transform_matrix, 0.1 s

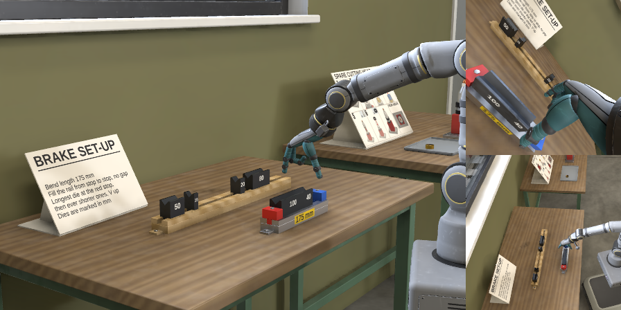R 441 -125 974, -4 -7 -100, 93 -37 -1, 58, tips 12 -8 104, 13 87 104, 5 38 68. Base. Camera 158 1528 1358, 26 -94 -20, -96 -26 0
matrix: 0.367 0.929 -0.035 0.441 0.927 -0.369 -0.070 -0.125 -0.078 -0.007 -0.997 0.974; gripper: 0.058; thumb: 0.012 -0.008 0.104; index: 0.013 0.087 0.104; middle: 0.005 0.038 0.068
base: 0.000 0.000 0.000

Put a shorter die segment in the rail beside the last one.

gripper: 0.060; thumb: 0.012 -0.010 0.103; index: 0.013 0.089 0.103; middle: 0.005 0.036 0.063
